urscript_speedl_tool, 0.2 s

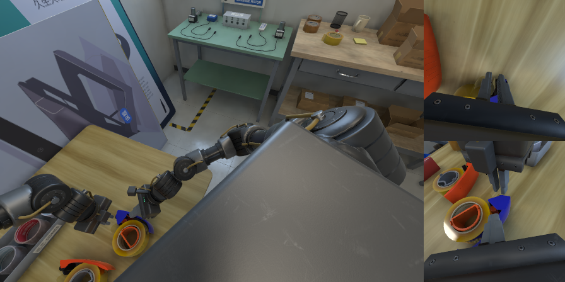R -298 685 144, -71 62 -32, -41 -1 91, 0. L -398 705 128, -1 100 0, 23 0 97, 13. Base. Camera 758, 0 82 58, 100 0 0

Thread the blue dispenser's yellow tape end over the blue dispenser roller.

speedl(in_tool([0.000, 0.000, 0.000, 0.00, 0.00, 0.00]), a=5) # right
rq_move(254) # right
speedl(in_tool([0.000, -0.077, -0.011, 0.00, -0.01, -0.11]), a=5) # left
rq_move(225) # left
set_base([0.000, 0.000, 0.00])
